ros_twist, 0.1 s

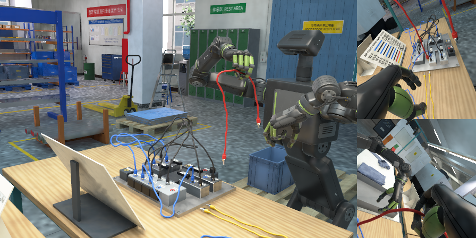R 407 71 496, 22 49 -84, 3 86 51, 0, tips 16 40 106, 19 49 108, 7 45 63, -10 43 56, -22 42 51. L 395 251 313, -18 -15 -97, -63 78 -1, 35, tips 15 -22 124, 24 -72 126, 6 -72 125, -10 -40 66, -22 -39 59. Base. Camera 1182 951 612, -49 -84 -23, -87 49 3

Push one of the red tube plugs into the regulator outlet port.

right_twist: {linear: {x: -0.018, y: -0.045, z: 0.006}, angular: {x: 0.05, y: -0.02, z: 0.28}}
right_gripper: {position: 0.000}
right_thumb: {thumb_x: 0.000, thumb_y: 0.000, thumb_z: 0.000}
right_index: {index_x: 0.000, index_y: 0.000, index_z: 0.000}
right_middle: {middle_x: 0.000, middle_y: 0.000, middle_z: 0.000}
right_ring: {ring_x: 0.000, ring_y: 0.000, ring_z: 0.000}
right_little: {little_x: 0.000, little_y: 0.000, little_z: 0.000}
left_twist: {linear: {x: 0.024, y: -0.108, z: -0.036}, angular: {x: 0.00, y: 0.01, z: 0.18}}
left_gripper: {position: 0.036}
left_thumb: {thumb_x: 0.000, thumb_y: 0.000, thumb_z: 0.000}
left_index: {index_x: 0.000, index_y: 0.000, index_z: 0.000}
left_middle: {middle_x: 0.000, middle_y: 0.000, middle_z: 0.000}
left_ring: {ring_x: 0.000, ring_y: 0.000, ring_z: 0.000}
left_little: {little_x: 0.000, little_y: 0.000, little_z: 0.000}
cmd_vel: {linear: {x: 0.000, y: 0.000}, angular: {z: 0.00}}
